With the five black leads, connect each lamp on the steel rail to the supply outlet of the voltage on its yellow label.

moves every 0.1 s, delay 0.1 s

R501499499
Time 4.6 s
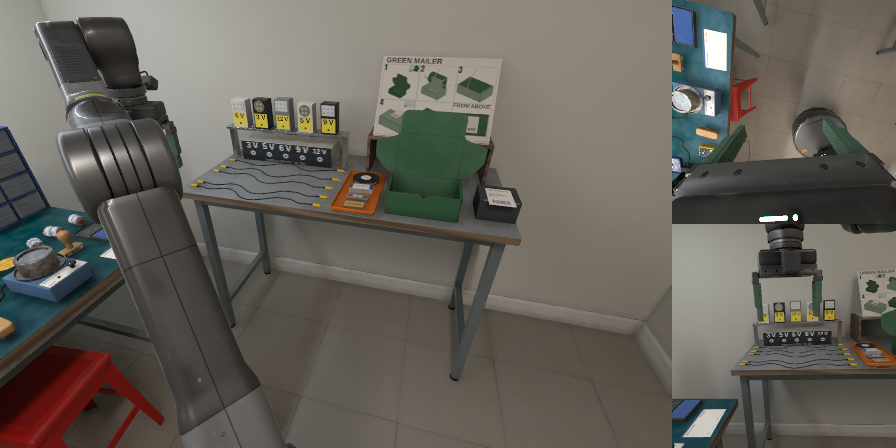C533 R400569413500600500600500504110e441537334 E482532

B502500501
B508499503
B517497506
B526496509
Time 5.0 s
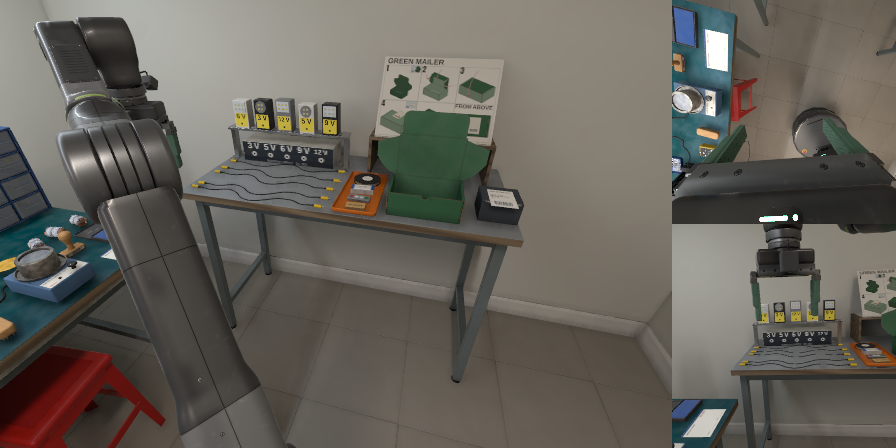C533 R400568413500600500600500504110e441537334 E482532

B534495511
B541494514
B547494516
B553493518
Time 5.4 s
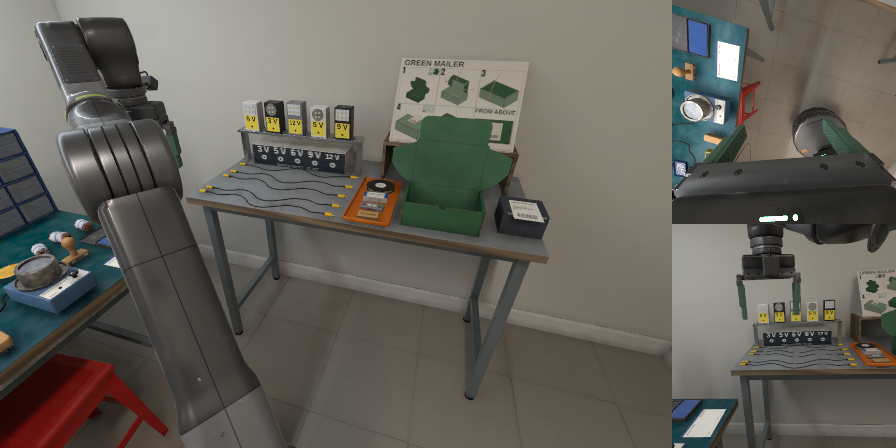C533 R400569413500600500600500504110e441537332 E482532

B558492520
B563492522
B566492523
B568491524
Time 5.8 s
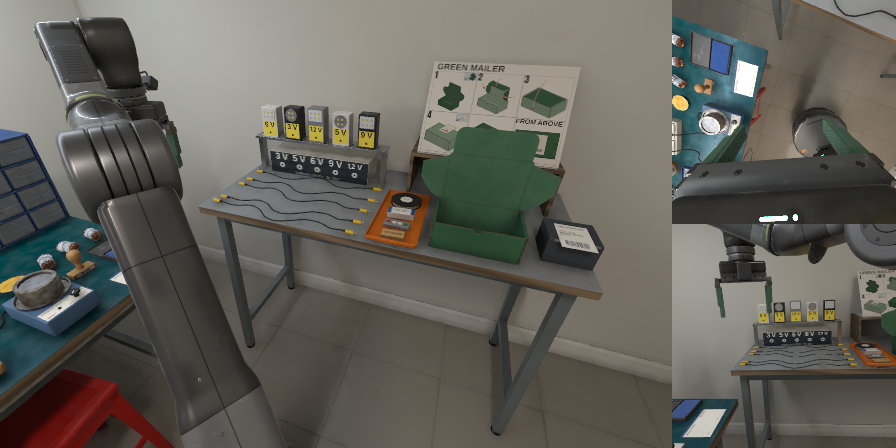C533 R400569413500600500600500504110e441537331 E482532

B569491525
B570491525
B569491524
B567491523
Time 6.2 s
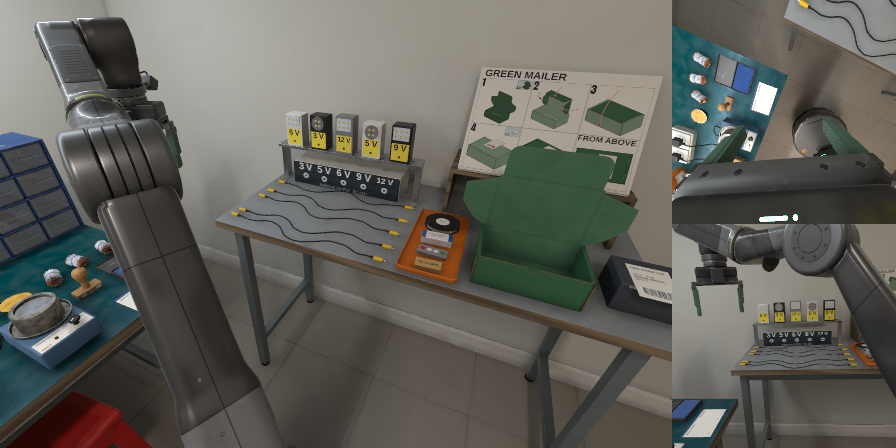C533 R400569413500600500600500504110e442537330 E482532

B564492522
B561492521
B556492519
B550493517
